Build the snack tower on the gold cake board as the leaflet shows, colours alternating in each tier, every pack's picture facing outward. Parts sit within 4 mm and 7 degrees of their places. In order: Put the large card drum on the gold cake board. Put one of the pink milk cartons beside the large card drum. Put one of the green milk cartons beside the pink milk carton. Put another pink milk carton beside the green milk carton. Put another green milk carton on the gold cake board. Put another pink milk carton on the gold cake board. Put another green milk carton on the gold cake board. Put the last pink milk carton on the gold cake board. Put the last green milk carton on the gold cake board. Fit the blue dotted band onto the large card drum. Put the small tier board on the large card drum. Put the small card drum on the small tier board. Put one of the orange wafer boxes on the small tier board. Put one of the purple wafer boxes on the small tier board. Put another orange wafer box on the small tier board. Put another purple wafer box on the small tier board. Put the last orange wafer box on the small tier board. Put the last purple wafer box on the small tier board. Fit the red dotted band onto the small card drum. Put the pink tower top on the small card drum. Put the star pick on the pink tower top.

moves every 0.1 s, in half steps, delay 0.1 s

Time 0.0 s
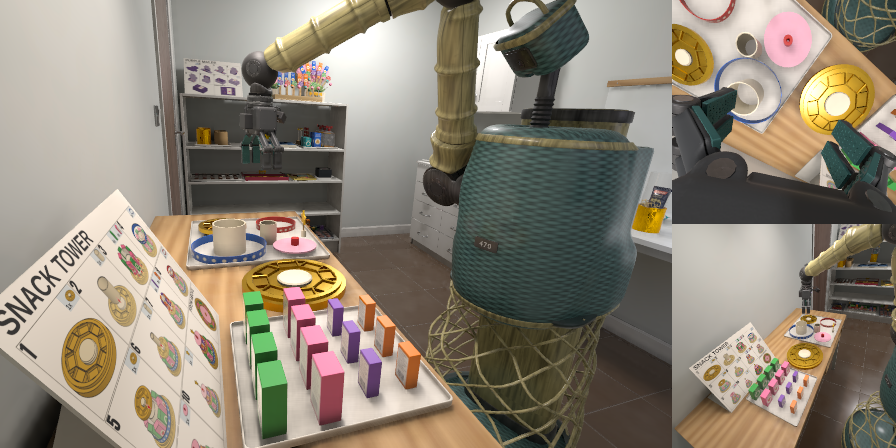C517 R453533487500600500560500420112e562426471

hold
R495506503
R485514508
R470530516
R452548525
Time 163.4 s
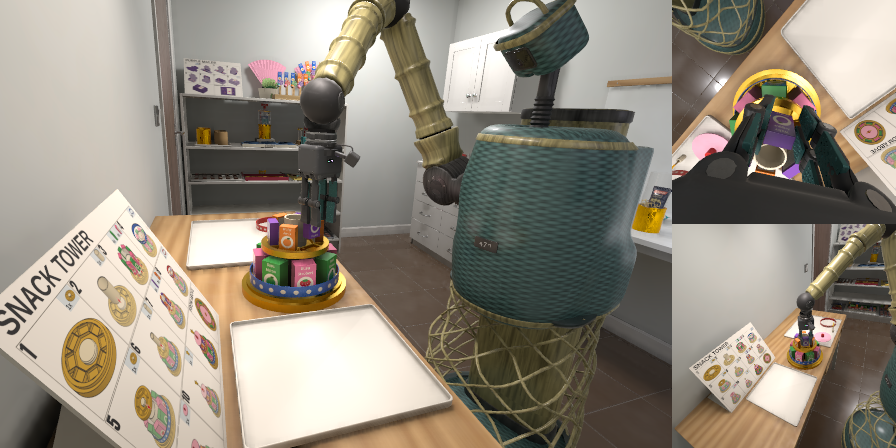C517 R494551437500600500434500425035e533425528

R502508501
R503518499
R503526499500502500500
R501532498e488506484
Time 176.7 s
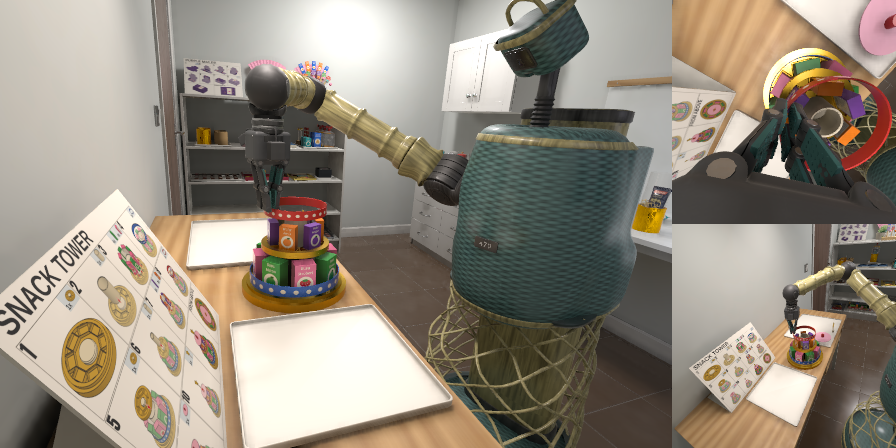C517 R466546440500600500582500557006e478485559

R503514499
R503522499
R502526501
R502522501
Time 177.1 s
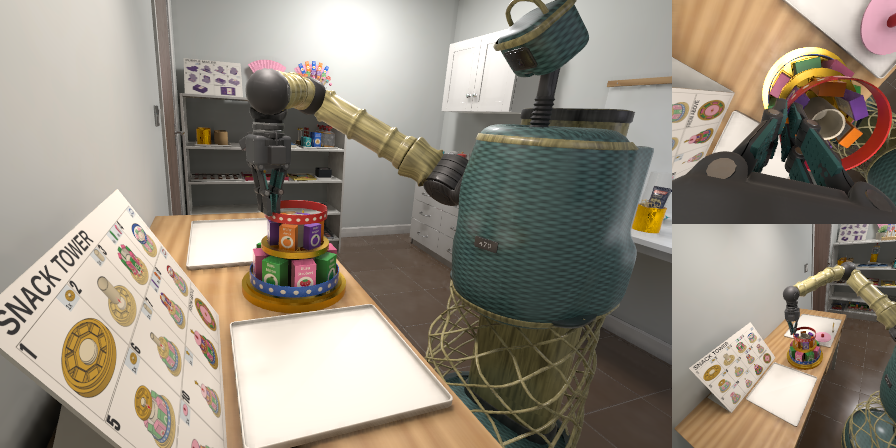C517 R467548440500600500582500557006e478485559

R502516501
R504510501
R504506501
R502502501500500500510
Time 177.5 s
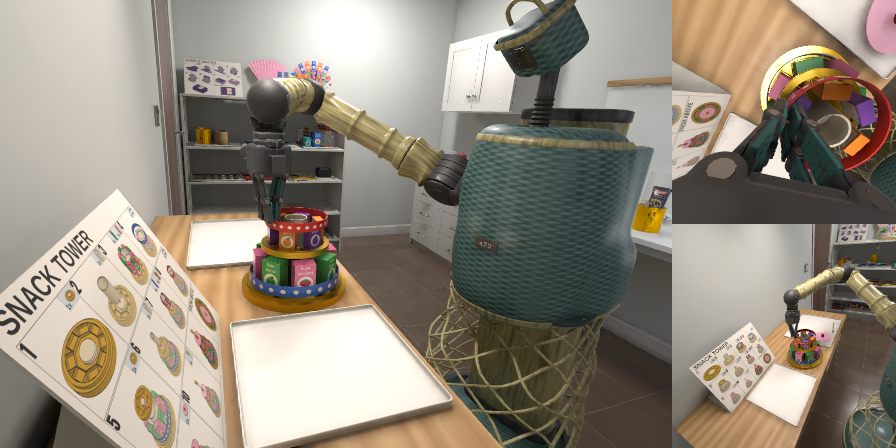C517 R467552440500600500582500557006e478486560

R500500500500500500508
hold
hold
R501494498e498504499
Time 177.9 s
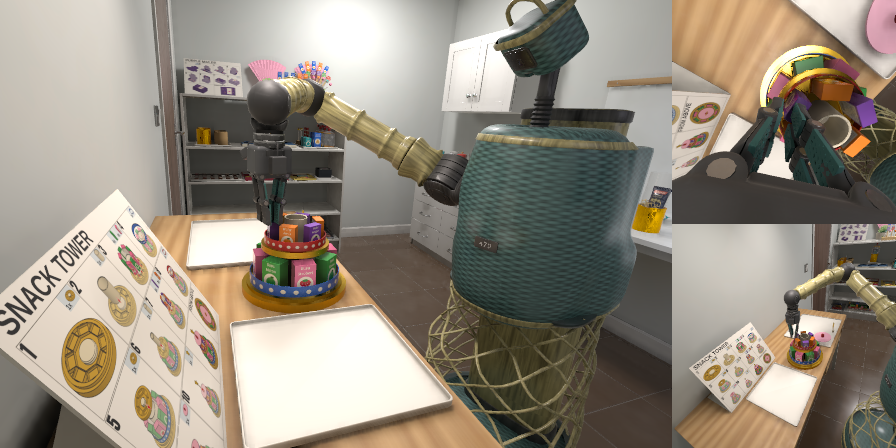C517 R467553440500600500582500557014e478487560

R501484498
R502478501
R502476501
R501480498
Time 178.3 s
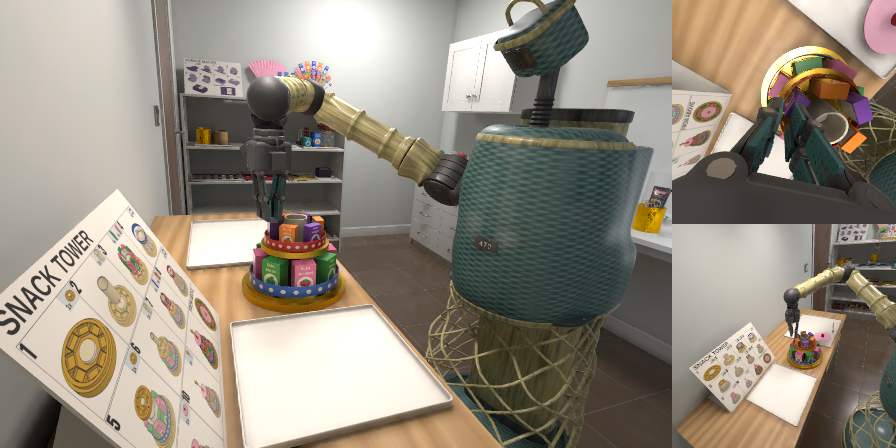C517 R467550440500600500582500557014e478486560

R501488498
hold
hold
hold
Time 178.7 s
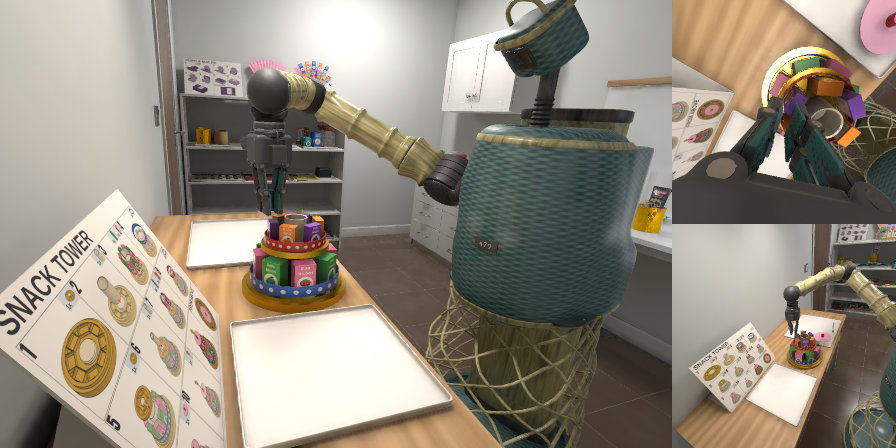C517 R467547440500600500582500557014e478485560

R500486500
R500470500
R503456505e506492506
R505454516500500500504
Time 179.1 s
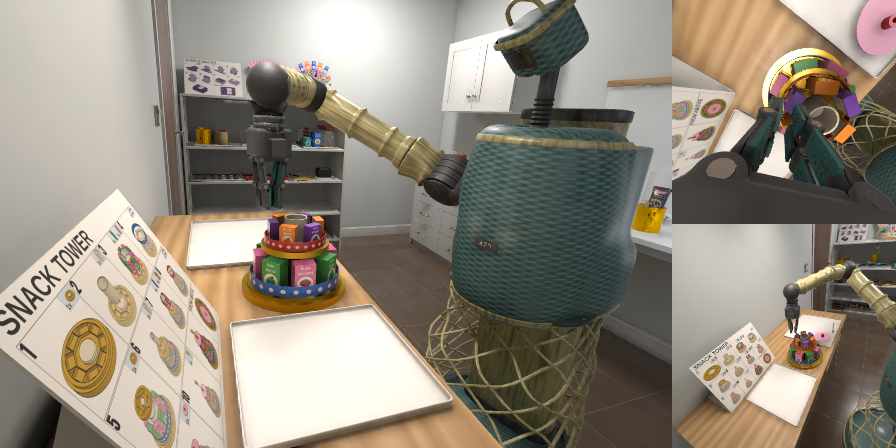C517 R467543440500600500582500557014e479484560

R506478542
R506512567500500500508
R507536584
R510546594502500501504e515558591
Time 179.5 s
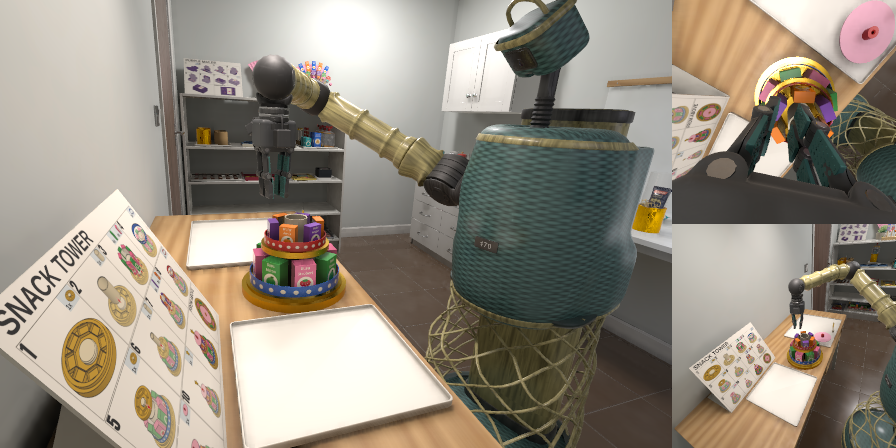C517 R468541451500600499582500557022e481486569

R511550596e517568592
R511550596500500500504
R511550596
R511550598503500499504
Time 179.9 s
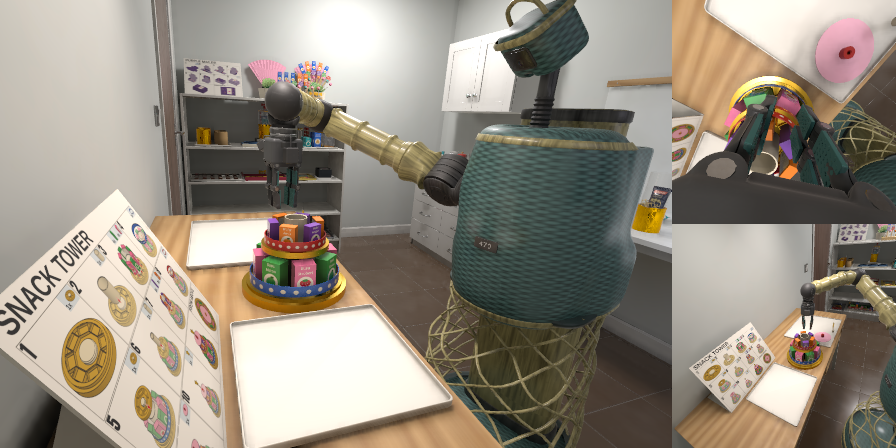C517 R470552472499600499582501557031e486500589

R509550597
R509550595502500501504
R511552596
R509552595500500500503
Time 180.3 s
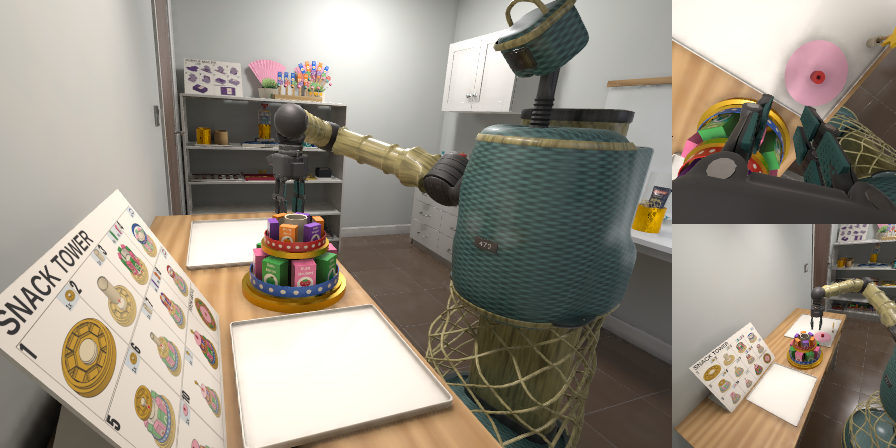C517 R472563493499600499582501557039e494519608

R507556582
R506558565503500499500
R504546535
R503532511
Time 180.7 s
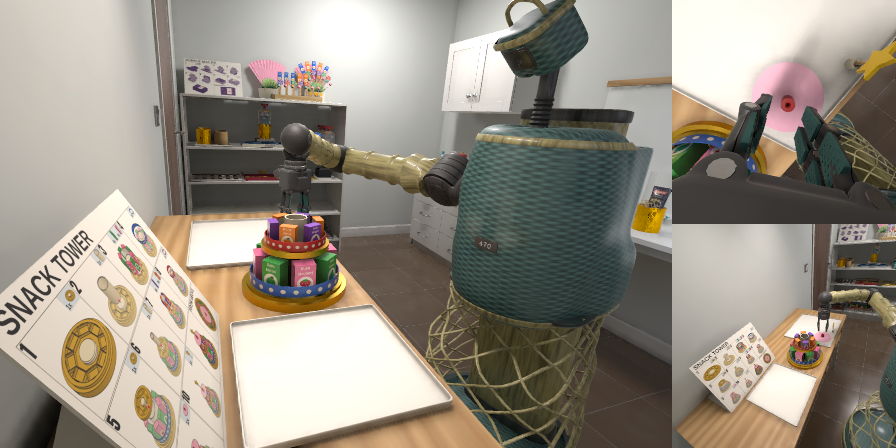C517 R474575510500600499582501557042e506541623

R502518501
R501508498
hold
hold
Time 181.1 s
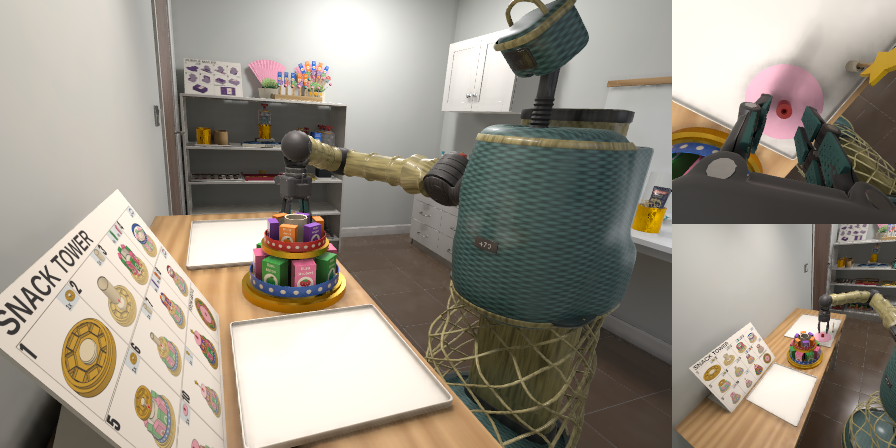C517 R474579510500600500582500557042e507544624

hold
R502508501
R503518499
R503534499
R503544499
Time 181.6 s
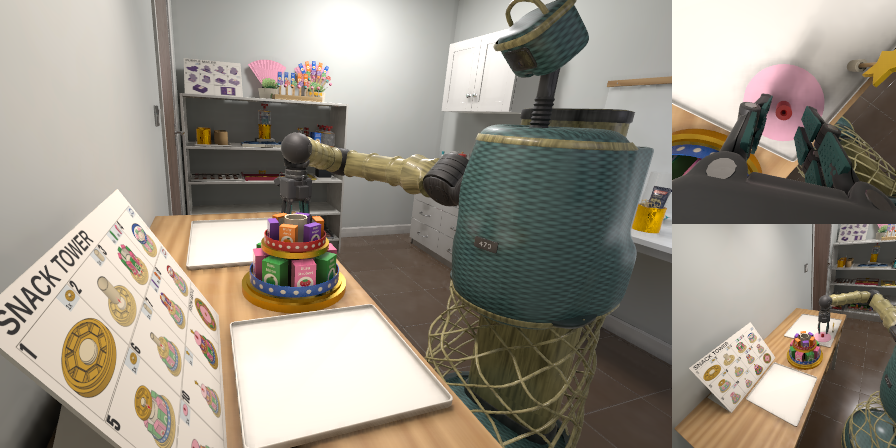C517 R474581510500600500582500557042e508544624

R502536501
R500522500
R501510498
R501506498
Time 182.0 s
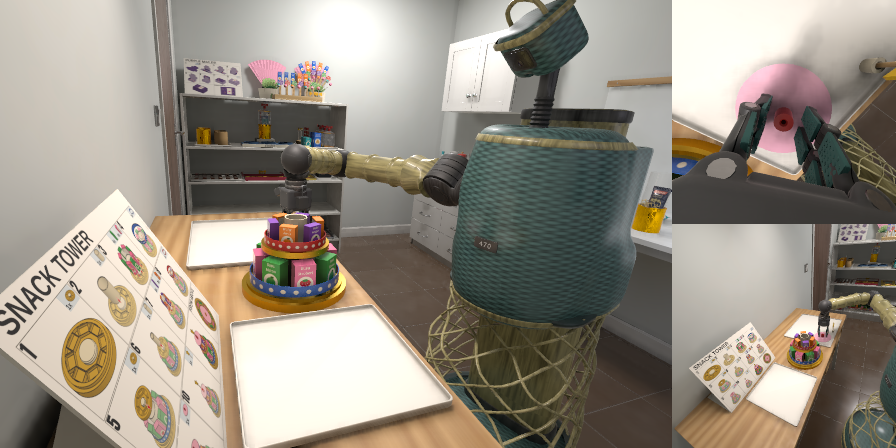C517 R474589510500600500582500557042e508546625

hold
R502500501500500500476
hold
hold
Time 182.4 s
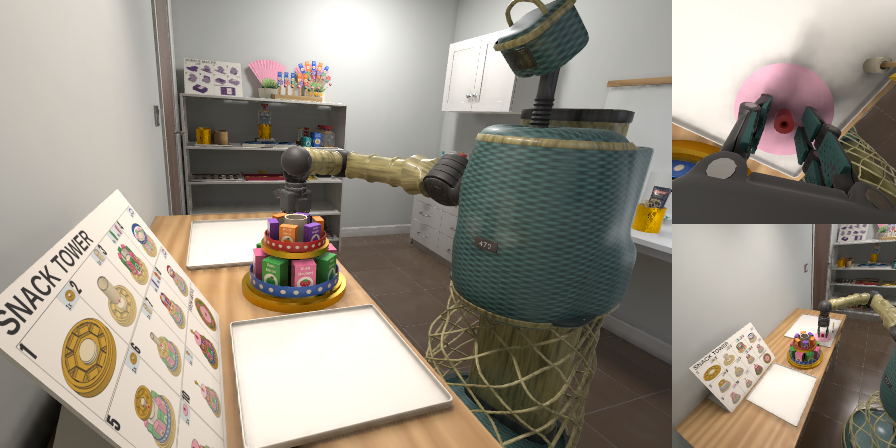C517 R474590510500600500582500557042e509546625

hold
hold
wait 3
R501486498
R501470498
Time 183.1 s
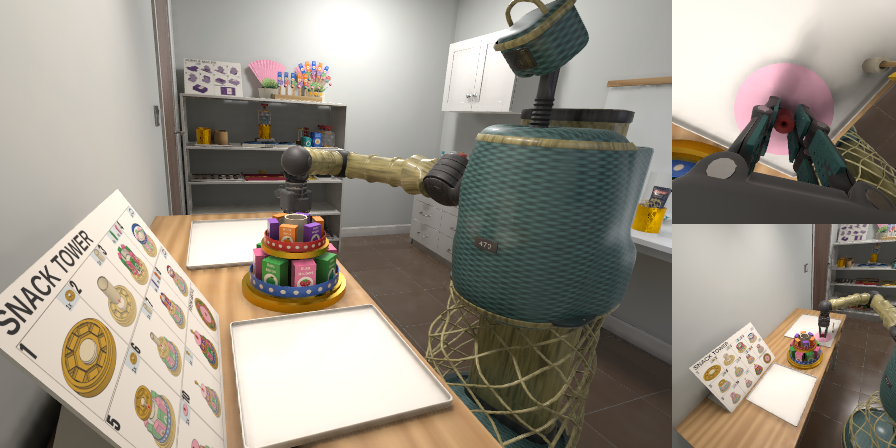C517 R474589510500600500582500557023e509546625

R501448498
R501430496
R503414484
R504404468
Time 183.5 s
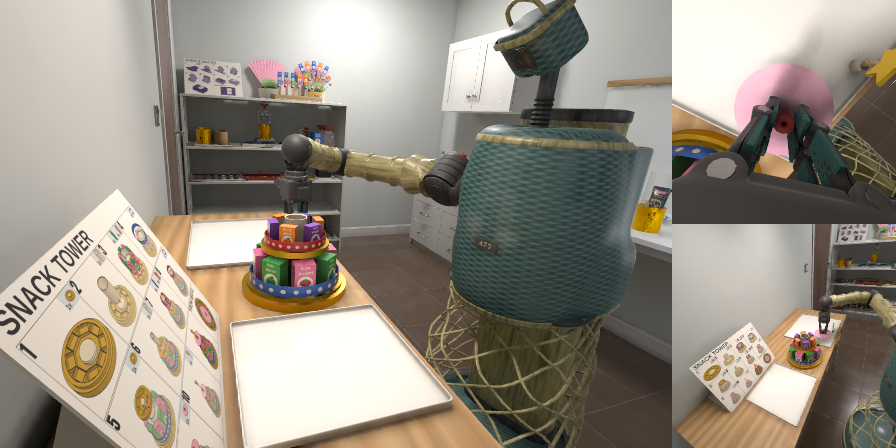C517 R474579510500600500582500557023e507544624

R504406447
R508414429
R510426417
R510434411e456404429
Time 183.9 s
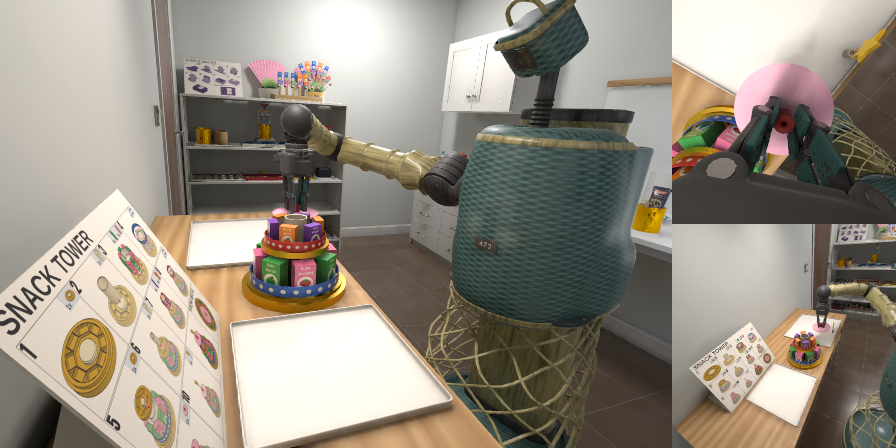C517 R475559500500600500582500557023e499526615

R510436409
R510436409
R510436409
R510436409
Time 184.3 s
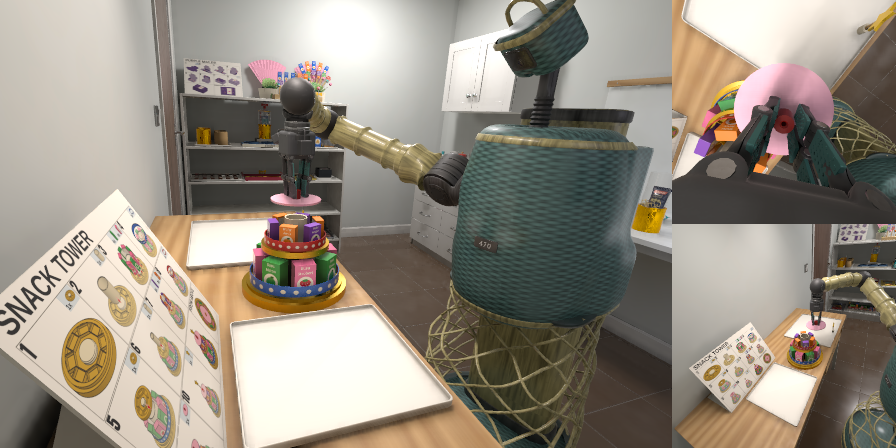C517 R477545480500600501582500557023e490504598

R510438409
R510442411e485432417
R510464417e485450424
R508496429
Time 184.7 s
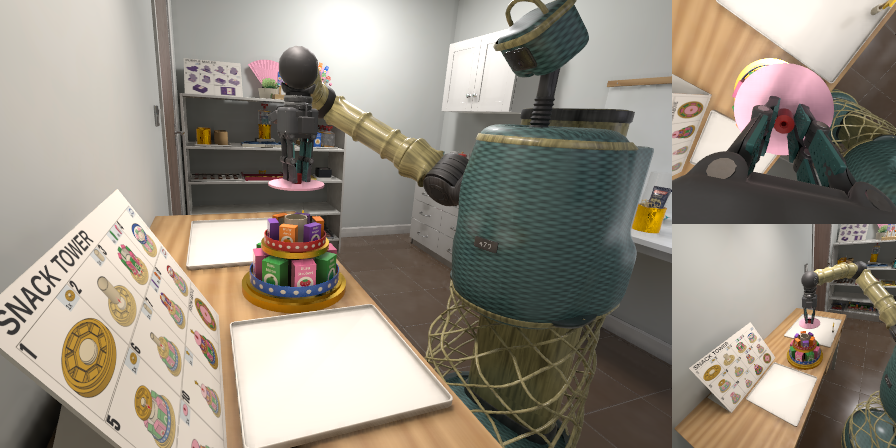C517 R479532461500600500582500557023e486487580

R505534453
R502560475
R501556492
R500538500
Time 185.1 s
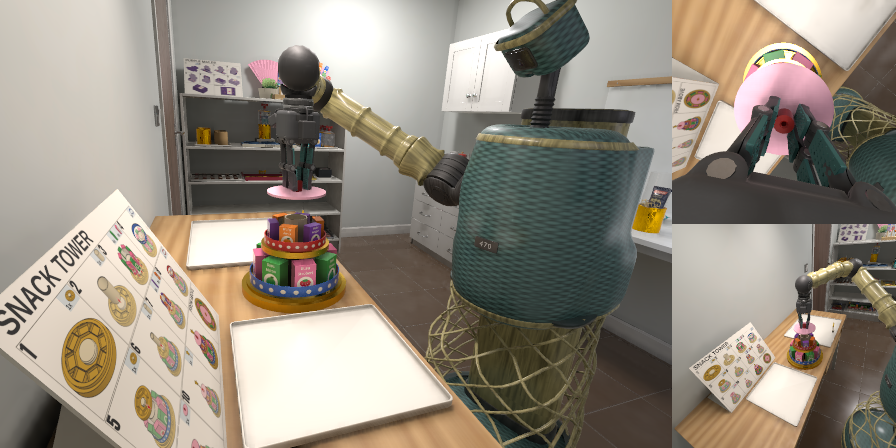C517 R481537449500600500583500556023e484483569

R502518501
R502508501
hold
R500500500
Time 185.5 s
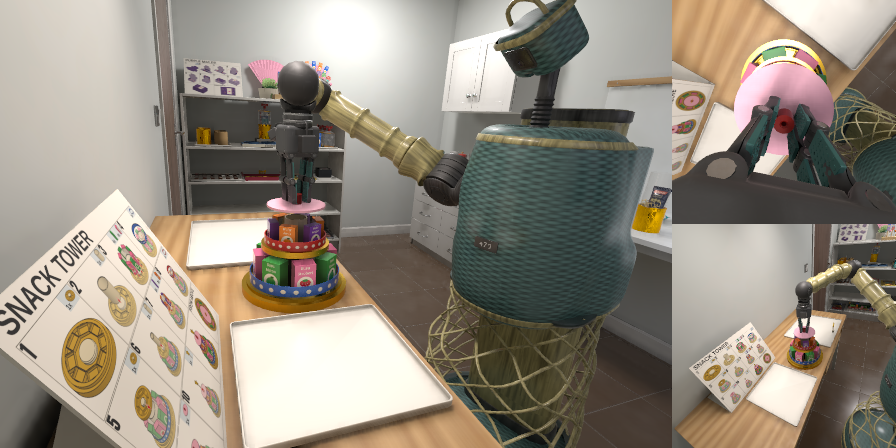C517 R481542449500600500582500557023e483484570

hold
hold
R500512500e494512500
R500524500
R500528500
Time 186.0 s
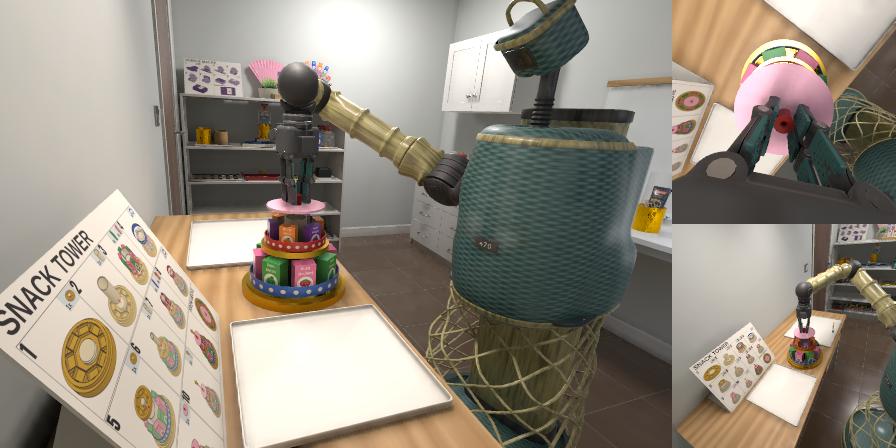C517 R481543449500600500582500557023e482485570

R502522501
R504514501
R502508501
hold
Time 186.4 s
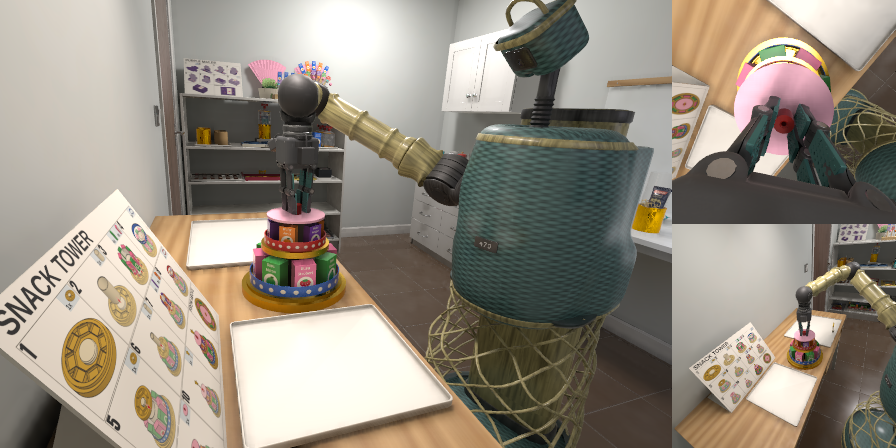C517 R481549449500600500582500557023e481487570

hold
hold
hold
R503500499500500500511
hold
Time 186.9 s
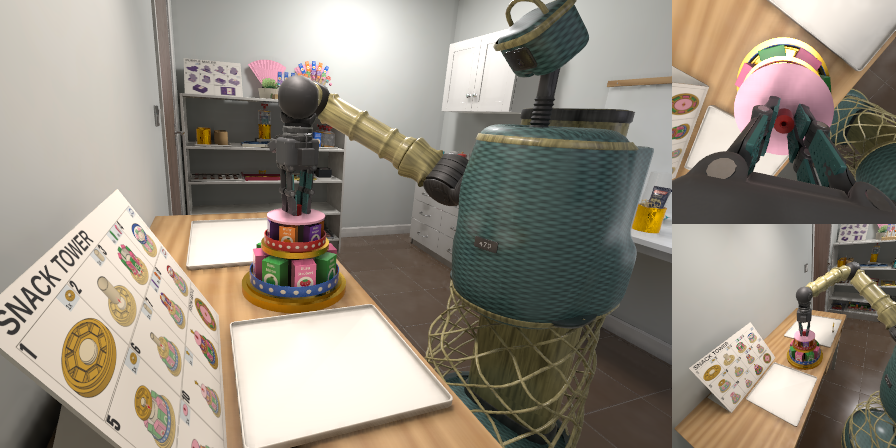C517 R481549450500600500583500557023e481487570

hold
hold
R500492500
R500482500
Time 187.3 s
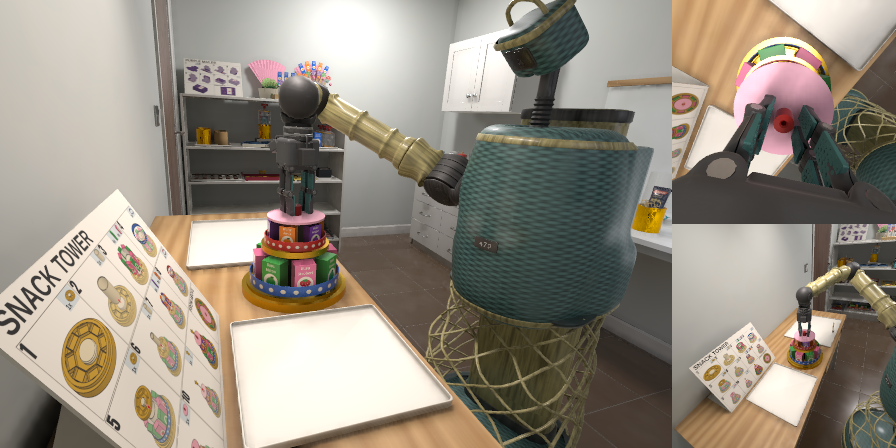C517 R481549449500600500582500557034e481487570

R501470504
R500458515
R499466535500502500500
R497490562500506500500e515530559
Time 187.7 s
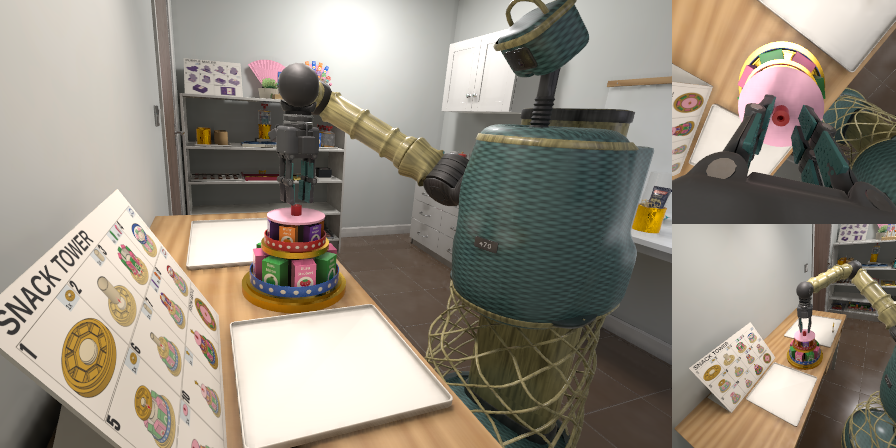C517 R481542452500600500583500556034e483485572

R494512584500508500497e517554579
R492522596500508500500e522564589
R493522599502510501500e528566591
R495522599502510501500e531574588
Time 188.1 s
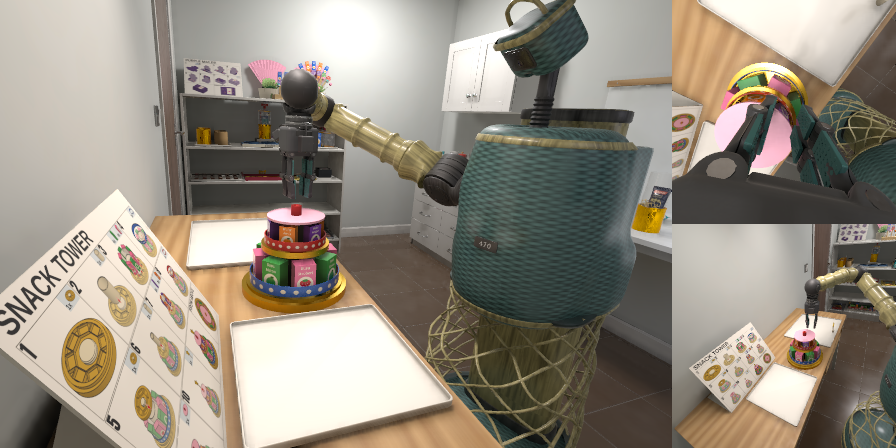C517 R479544470500600499586501552031e487495588

R495524599503508499500e533584586
R493524601503508499500
R493524601502510501500
R495522599502510501497
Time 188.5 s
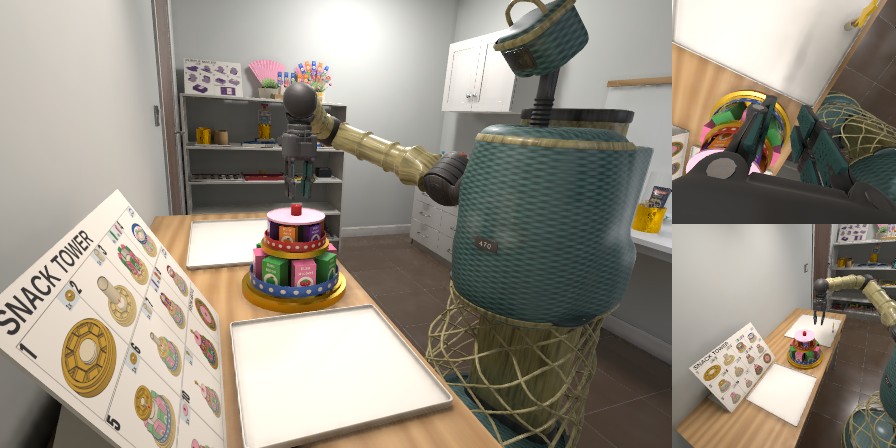C517 R477549492500600499589500545031e494513607

R495522599502510501500
R493522599503508499500
R493524601503508499500
R493524599502510501500
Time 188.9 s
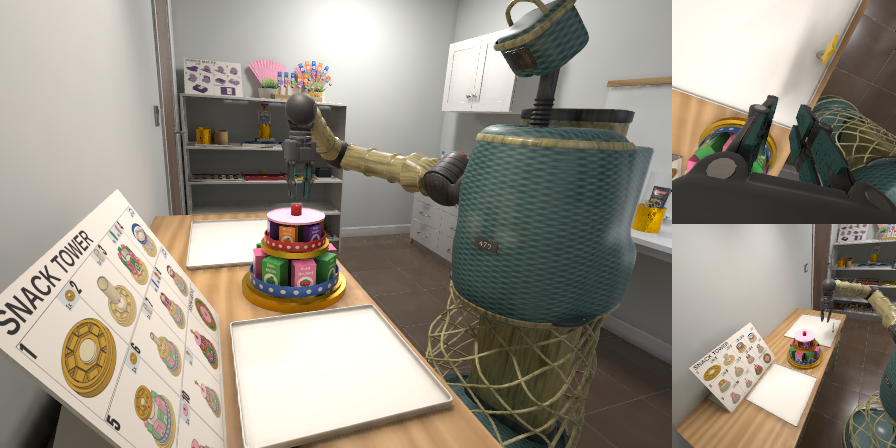C517 R476554514500600499592500539028e505537622

R495524589502508501500e554580534
R497524568504506501500e552542534
R497524556504506499500e550522533
R500520534e533514521
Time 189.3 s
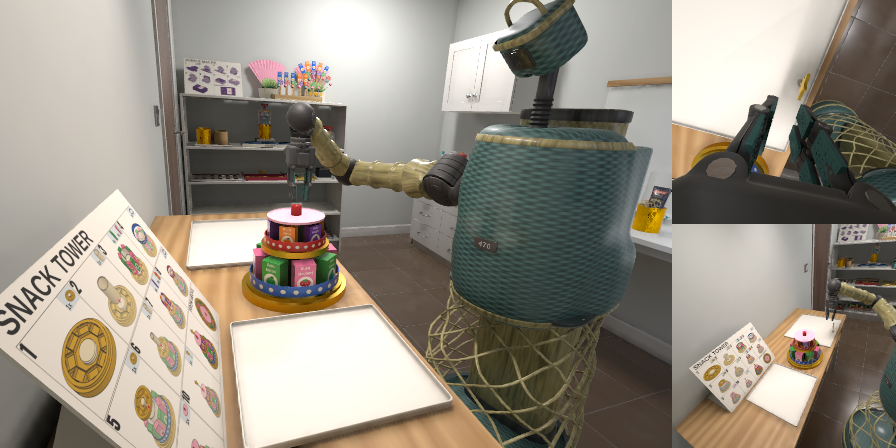C517 R475560532500600499594500534028e517555630

R500520513e519504512
R499516502
R500508500
hold
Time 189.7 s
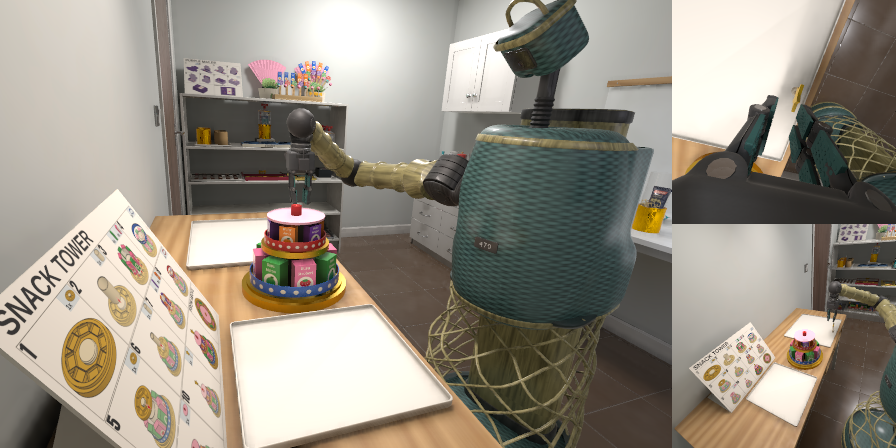C517 R475564535500600500594500533028e522556633

R501500498
hold
hold
R511502504
R521506507499502502500
